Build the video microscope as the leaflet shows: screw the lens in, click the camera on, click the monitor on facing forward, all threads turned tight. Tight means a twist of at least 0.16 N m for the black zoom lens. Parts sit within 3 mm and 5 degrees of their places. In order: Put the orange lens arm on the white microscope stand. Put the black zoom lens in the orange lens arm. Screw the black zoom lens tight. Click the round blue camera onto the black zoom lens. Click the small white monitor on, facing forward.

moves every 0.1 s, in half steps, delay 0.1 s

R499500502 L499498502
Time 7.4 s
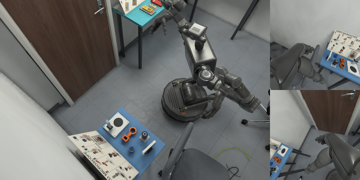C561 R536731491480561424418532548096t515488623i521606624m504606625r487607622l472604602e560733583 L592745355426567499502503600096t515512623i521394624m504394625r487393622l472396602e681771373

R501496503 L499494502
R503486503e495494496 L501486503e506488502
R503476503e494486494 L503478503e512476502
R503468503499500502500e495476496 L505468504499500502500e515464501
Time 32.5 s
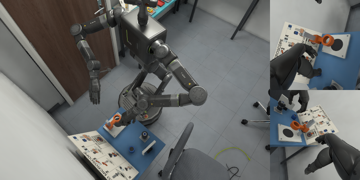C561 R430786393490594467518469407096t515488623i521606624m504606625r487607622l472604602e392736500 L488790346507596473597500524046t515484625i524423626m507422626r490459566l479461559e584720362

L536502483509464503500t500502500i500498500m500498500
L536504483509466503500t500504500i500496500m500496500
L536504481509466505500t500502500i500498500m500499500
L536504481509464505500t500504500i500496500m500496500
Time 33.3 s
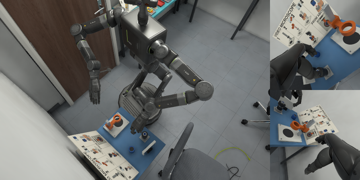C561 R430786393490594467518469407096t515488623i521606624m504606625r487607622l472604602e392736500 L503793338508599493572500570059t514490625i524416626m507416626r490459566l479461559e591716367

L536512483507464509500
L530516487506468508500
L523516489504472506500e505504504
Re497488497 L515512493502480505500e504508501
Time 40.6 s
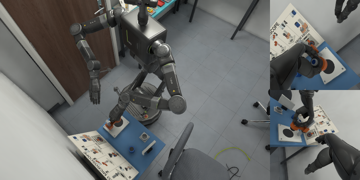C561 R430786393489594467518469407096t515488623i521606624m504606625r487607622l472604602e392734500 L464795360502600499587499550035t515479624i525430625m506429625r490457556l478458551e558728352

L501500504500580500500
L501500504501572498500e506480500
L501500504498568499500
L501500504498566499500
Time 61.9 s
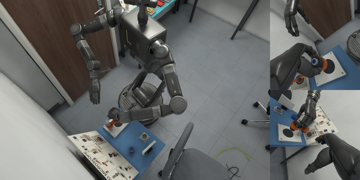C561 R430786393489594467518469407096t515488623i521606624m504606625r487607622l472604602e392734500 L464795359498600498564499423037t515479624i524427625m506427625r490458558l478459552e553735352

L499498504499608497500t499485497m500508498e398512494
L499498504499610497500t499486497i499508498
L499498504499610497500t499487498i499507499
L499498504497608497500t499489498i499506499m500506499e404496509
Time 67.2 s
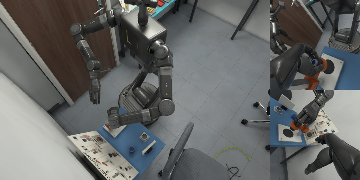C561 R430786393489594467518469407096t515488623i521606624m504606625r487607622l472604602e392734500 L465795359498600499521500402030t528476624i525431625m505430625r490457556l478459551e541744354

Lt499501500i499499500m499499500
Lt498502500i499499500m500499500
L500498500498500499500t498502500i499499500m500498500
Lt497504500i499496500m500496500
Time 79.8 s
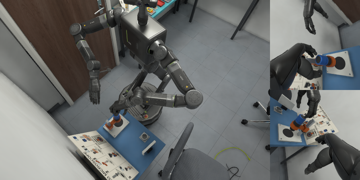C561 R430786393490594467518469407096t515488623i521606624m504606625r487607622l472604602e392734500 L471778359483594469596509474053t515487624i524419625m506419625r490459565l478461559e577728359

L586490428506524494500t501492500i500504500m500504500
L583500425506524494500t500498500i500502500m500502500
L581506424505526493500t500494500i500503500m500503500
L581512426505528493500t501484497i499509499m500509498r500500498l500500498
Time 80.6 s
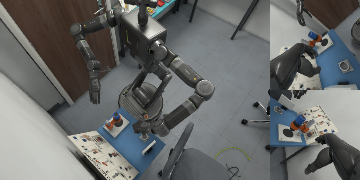C561 R430786393489594467518469407096t515488623i521606624m504606625r487607622l472604602e392734500 L509783325484597484579503438030t516473624i524429625m506429624r490460565l479461559e588717365

L563542435503524492500i500498500
L549548445501522492500
L529544466499516491500
L512530485500510494500
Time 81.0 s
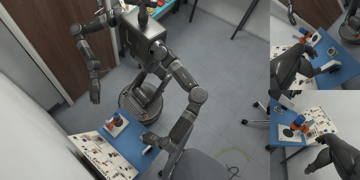C561 R430786393489594467518469407096t515488623i521606624m504606625r487607622l472604602e392734500 L520792313486598488568501427038t515479624i524427625m506427625r490460566l479461559e581725361

L503514497
hold
hold
L499506502498500499500
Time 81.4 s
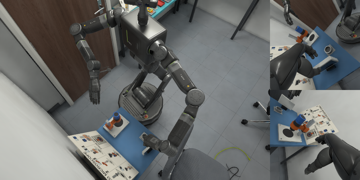C561 R430786393490594467518469407096t515488623i521606624m504606625r487607622l472604602e392734500 L520794313487599489567500426038t515479624i524427625m506427625r490460566l479461559e579727360

L498514499
L497524497498500499500e489506496
L495530496
L495532496
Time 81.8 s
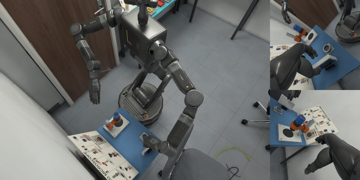C561 R430786393489594467518469407096t515488623i521606624m504606625r487607622l472604602e392734500 L520800312487598488567499426038t515479624i524427625m506427625r490460566l479461559e577728359

L496530499t500497500i500502500m500502500
L498518499t500495500i500504500m500505500
L499510502i500504500
Lt500496500i500504500m500505500
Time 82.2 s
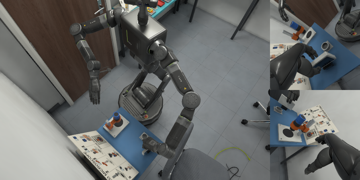C561 R430786393490594467518469407096t515488623i521606624m504606625r487607622l472604602e392734500 L519805311487598488567499426030t515475624i524430625m506431625r490460566l479461559e574731358

Lt500497500i500504500m500505500
Lt500497500i500504500m500505500
Lt500497500i500504500m500505500
Lt500497500i500504500m500505500
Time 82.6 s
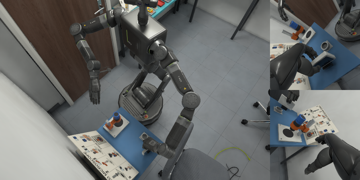C561 R430786393490594467518469407096t515488623i521606624m504606625r487607622l472604602e392734500 L519805311487598488567499426021t515472624i524435625m506437625r490460566l479461559e574731358

Lt500496500i500505500m500505500
Lt500496500i500505500m500505500
Lt500496500i500505500m500502500
Lt500501500i500505500m500500499
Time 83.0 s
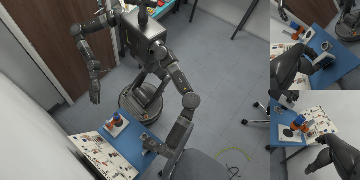C561 R430786393490594467518469407096t515488623i521606624m504606625r487607622l472604602e392734500 L519805311487598488567499426014t515469625i524440626m506441626r490460566l479461559e574731358

Lt500497499i500501499m500502499
Lt500492498i499502499m500505499r500500498l500500499
L499490504t501489497i499502498m500505498r500500497l501500497
L498480506500498500500i499504499m500505498
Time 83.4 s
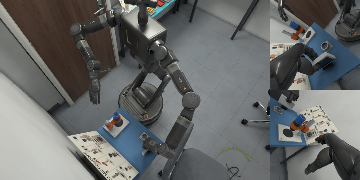C561 R430786393490594467518469407096t515488623i521606624m504606625r487607622l472604602e392734500 L519805311487598488567499426012t515468624i524441625m506441626r490460564l479461558e575731358

L489460509500488500500m500506498r500500497l501499497
L476446515500476500500i499505499r500500497
L464440524500468500500l500500498
L457442527500464500500r500500497l500500498
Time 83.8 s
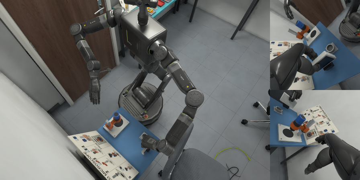C561 R430786393490594467518469407096t515488623i521606624m504606625r487607622l472604602e392734500 L515797313489598486575499434012t516468624i524441625m506442626r490460561l479460555e578727360

L452446528499462502500
L450448529499462502500r500499497l500499498
L450450529499462502500
L450452529499462502500
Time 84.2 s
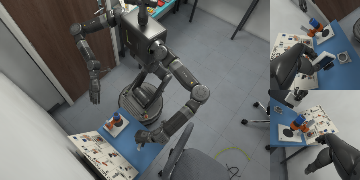C561 R430786393490594467518469407096t515488623i521606624m504606625r487607622l472604602e392734500 L504785319494598483592499461012t516468624i523441625m506442626r490459558l479459552e585720363

L448452528500464500500r500499498l500499498
L447452530500464500500
L445454532499462502500
L445456532501462503500t500491498r499499500
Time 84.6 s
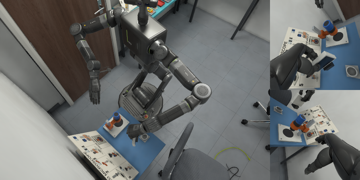C561 R430786393490594467518469407096t515488623i521606624m504606625r487607622l472604602e392734500 L494776324498598482599499485012t516468624i523441625m506442626r490458556l478458551e586719363

L445456532502462501500
L446456532500462500500
L445456532500462500500
L445458530500462500500e452514475
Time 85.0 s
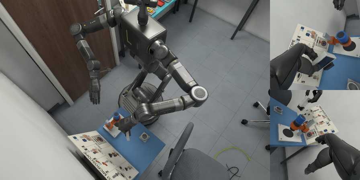C561 R430786393490594467518469407096t515488623i521606624m504606625r487607622l472604602e392734500 L482767330503598482599500513012t516468624i523441625m506442626r490457556l478458551e581721360

L443460531500462500500e440516473
L443460531499462502500
L442462533499462502500
L442462533500462500500
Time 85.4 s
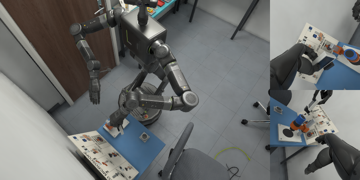C561 R430786393489594467518469407096t515488623i521606624m504606625r487607622l472604602e392734500 L468759337507598484590500543012t516468624i523441625m506442626r490457556l478458551e564726353

L439466534500462500500
L439472534498462499500
L443482531498466499500
L450492529500470500500
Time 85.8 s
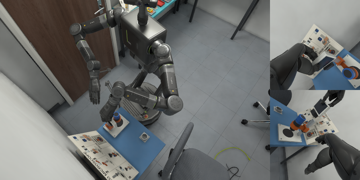C561 R430786393490594467518469407096t515488623i521606624m504606625r487607622l472604602e392734500 L455753344512598486575500566012t516468625i523441625m506442626r490457556l478458551e542729350

L469504521500478500500
L488510511498486499500
L498508506
Lt499491497i500503499m499506497
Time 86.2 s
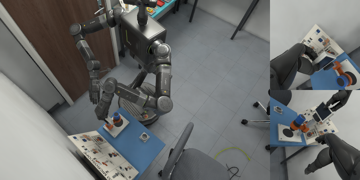C561 R430786393490594467518469407096t515488623i521606624m504606625r487607622l472604602e392734500 L451755346513598487566501575012t516468625i523441625m506442626r490457556l478458551e534730351

L501496503500500500500
L499496502
hold
L499498504
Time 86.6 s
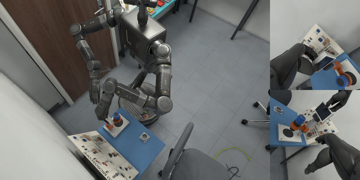C561 R430786393490594467518469407096t515488623i521606624m504606625r487607622l472604602e392734500 L451755346513598487566500575012t515468624i524441625m506442626r490457556l478458551e534730351

L499500502500502500500
L500502500499504497500
L500504500499506497500
L499506502498506499500
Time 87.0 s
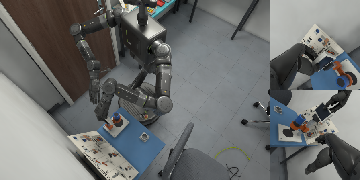C561 R430786393490594467518469407096t515488623i521606624m504606625r487607622l472604602e392734500 L451756345514598487568500573012t515468624i524441625m506442626r490457556l478458551e534730351

L499510502
L499510502
L501508503
L501504503
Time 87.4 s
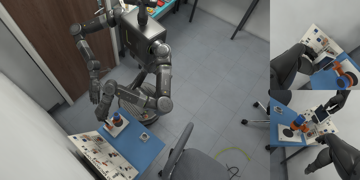C561 R430786393490594467518469407096t515488623i521606624m504606625r487607622l472604602e392734500 L451759345514598486569500572012t515468624i524441625m506442626r490457556l478458551e535732351

L501502503
hold
hold
hold
L501500504t501480493i498509497m500511494r500500501l501500501
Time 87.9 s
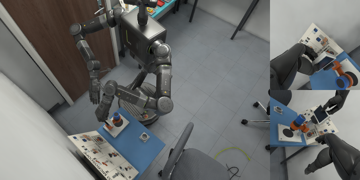C561 R430786393490594467518469407096t515488623i521606624m504606625r487607622l472604602e392734500 L451760345514598486569500572012t515468624i524441625m506442626r490457556l478458551e536732351

L501504504t503466485i497516494m499518490l501501502
L499512504t505457476i496521490m499522486l500500501
L499516502t505457476m497522486r500500499
L501516503t505456476m496523486
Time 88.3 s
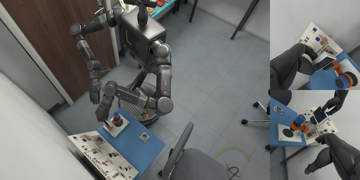C561 R430786393490594467518469407096t515488623i521606624m504606625r487607622l472604602e392734500 L451762345514598486569500572009t515467624i523442625m507443625r490458557l478459552e536733351

L501516504i497521490m498523486r500499499l500500499
L501524503e502502501
L501528503
L502530501501500496500t508456475i499522489m498522487
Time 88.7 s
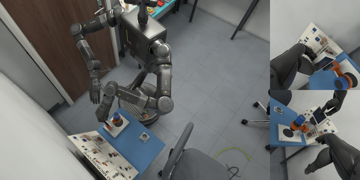C561 R430785394489594467518469407096t515488623i521606624m504606625r487607622l472604602e392734500 L451763345513598485569502572009t513467624i520443625m506443625r490457556l478458551e536733351

L502530501
L502526501
L501520503
L501510503
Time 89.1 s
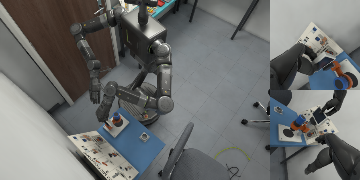C561 R430786393489594467518469407096t515488623i521606624m504606625r487607622l472604602e392734500 L451763345513598485569502572009t514467624i521443625m507443625r490457556l478458551e536733351

L501500503
L501494503
L501490503
hold
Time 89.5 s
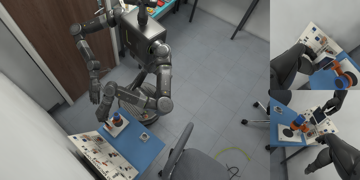C561 R429786393490594467518469407096t515488623i521606624m504606625r487607622l472604602e392734500 L451763345515598486569500572009t515467624i522443625m507443625r490457556l478458551e536732351

hold
L501494504t503476491i499511496m498512495
L499496504t499500500i500501500m500501500
L499498504t500501500i500499500m500499500
Lt500501499i500499499m501499499
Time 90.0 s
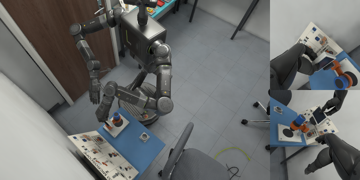C561 R430786393490594467518469407096t515488623i521606624m504606625r487607622l472604602e392734500 L451762345514598486569500572012t514469624i522442625m507442626r490457556l478458551e536732351

Lt500501499i500498499m500498499
L501498503t500502500i499498500m500498500
Lt501507500i500491501m500491500r500502503l501501503
Lt501508500i501489501m500489500r500501503
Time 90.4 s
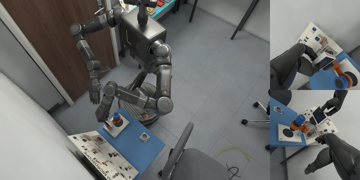C561 R430786393490594467518469407096t515488623i521606624m504606625r487607622l472604602e392734500 L451763345514598486569500572016t514471624i522439624m507440625r490457556l478458551e536732351

Lt500506500i502492500m499491500r500502507l501502506
Lt500502500r500501505l500501504
L501496504i501499500r500500503l500500503
L498486506r500500502l500500502
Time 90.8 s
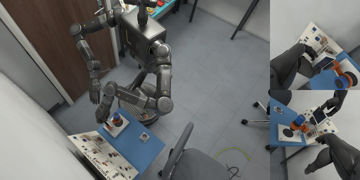C561 R430786393490594467518469407096t515488623i521606624m504606625r487607622l472604602e392734500 L451763345514598486569500572034t515478624i523429625m506429625r490459563l478461557e536732351

L497472508r500500502
L505446517
L515424529t500503500i500496500m500496500r500501501l501500501
L532414543t500507500i500492500m500492500r500501501
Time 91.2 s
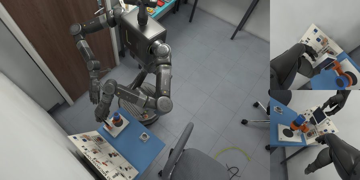C561 R430786393490594467518469407096t515488623i521606624m504606625r487607622l472604602e392734500 L451754347514598486569500572035t515478624i524429625m506428625r490459565l478461559e534729350

L547416554t500503500i500497500m500497500e508450494
L554426557t500506500i500495500m500495500e523432493
L551436554t500509500i500492500m500492500e527426495
Re500500500 L539454539e523440500
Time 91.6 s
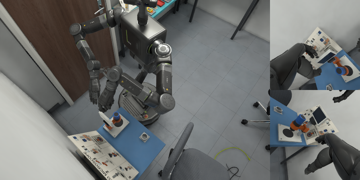C561 R430786393490594467518469407096t515488623i521606624m504606625r487607622l472604602e392734500 L461738358514598485569501572048t515485624i524422625m506421625r490460566l479461559e538716349

L523472525e516458501
L511488512e508482501
Le502492501
L501498504
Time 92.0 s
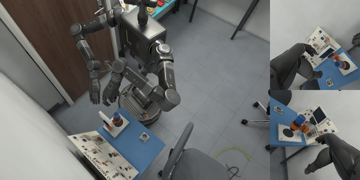C561 R430786393490594467518469407096t515488623i521606624m504606625r487607622l472604602e392734500 L465733362514598486569500572061t515491624i524415625m506415625r490460566l479461559e540710349

hold
hold
hold
hold
